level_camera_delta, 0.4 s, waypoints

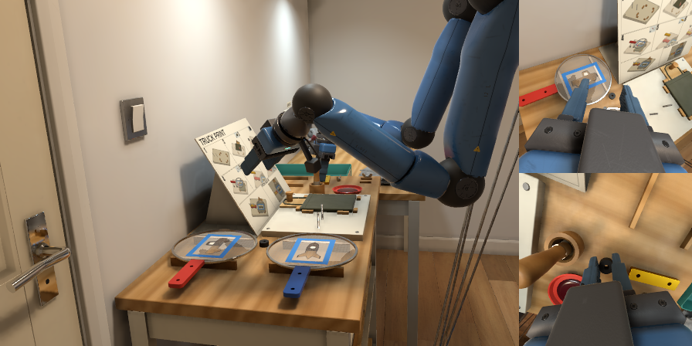R 185 401 1584, -19 98 -4, -25 0 97, 22. L -18 220 1012, -50 62 60, 77 0 64, 52. Base. Camera 443, -1 23 97, 100 6 0

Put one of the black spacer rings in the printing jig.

R528471424500500500478 L501500499500500500500 B500500500
